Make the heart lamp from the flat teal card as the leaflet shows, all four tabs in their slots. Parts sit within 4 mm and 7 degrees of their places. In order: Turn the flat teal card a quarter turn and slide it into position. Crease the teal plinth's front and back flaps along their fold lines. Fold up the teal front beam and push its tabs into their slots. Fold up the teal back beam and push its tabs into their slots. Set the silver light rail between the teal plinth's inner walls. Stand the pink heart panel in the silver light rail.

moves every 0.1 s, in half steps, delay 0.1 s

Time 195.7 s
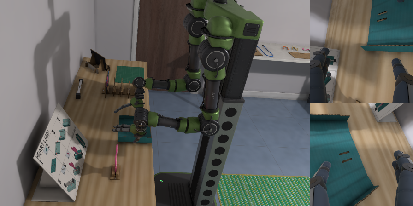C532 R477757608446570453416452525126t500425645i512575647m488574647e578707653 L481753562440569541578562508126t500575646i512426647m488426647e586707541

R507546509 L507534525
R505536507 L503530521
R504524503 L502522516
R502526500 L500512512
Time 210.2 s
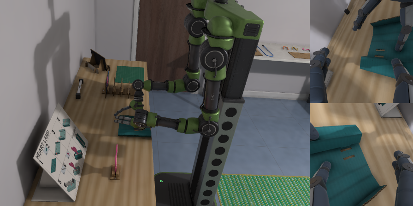C532 R478763609448570451414455526126t500425645i512574647m488574647e576708652 L480751585440553559577558526126t500574646i512426647m488426647e586707539

hold
hold
hold
L500500498
L501496492
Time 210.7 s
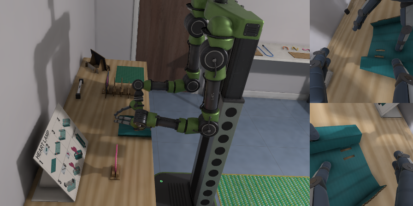C532 R478763609448570451414455526126t500425645i512574647m488574647e576708652 L480751585440553559577558526126t500575646i512426647m488426647e586707539

L500490484496500501500
L501486478488500500500
L502486470480500499500
L503492464474498499500
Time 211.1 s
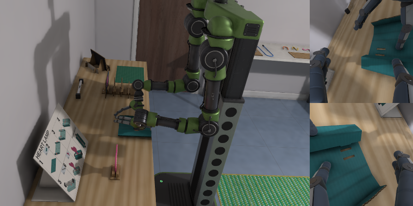C532 R477763609448570451414455526126t500425645i512574647m488574647e576708652 L480750583440555558577559524126t500575646i512426647m488426647e586707539

L503506460470498500500t500502499
L503522462466498500500
L501542476470500500500
L499554492476500499500
